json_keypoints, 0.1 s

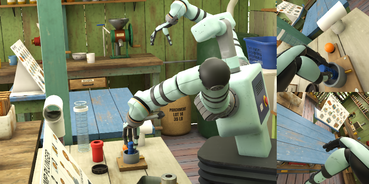R 493 -277 362, 0 0 -100, 100 0 0, 81, tips 13 -10 103, 18 89 104, 3 90 105. L 358 370 75, 0 0 -100, -83 56 0, 14, tips 13 -24 104, 18 -49 105, 4 -53 105. Base. Camera -259 1609 601, 41 -88 -23, -91 -42 -4
{"right": {"points": [492.8, -277.4, 481.9, 442.3, -277.4, 362.0, 542.9, -277.4, 361.8], "thumb": [12.6, -10.3, 103.3], "index": [17.8, 89.0, 104.3], "middle": [3.4, 89.6, 105.3]}, "left": {"points": [358.2, 370.4, 194.8, 344.2, 379.6, 74.8, 372.5, 360.7, 74.9], "thumb": [13.4, -23.9, 104.1], "index": [17.7, -48.7, 105.0], "middle": [3.5, -52.6, 104.9]}, "base": [0.0, 0.0, 0.000]}

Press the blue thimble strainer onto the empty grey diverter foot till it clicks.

{"right": {"points": [492.9, -277.2, 481.8, 442.4, -277.2, 361.9, 543.0, -277.2, 361.8]}, "left": {"points": [358.4, 371.1, 191.4, 350.2, 376.3, 71.4, 366.9, 365.2, 71.5], "thumb": [15.4, -42.8, 98.0], "index": [16.7, -37.6, 101.0], "middle": [3.6, -46.2, 102.1]}, "base": [0.1, 0.0, 0.000]}
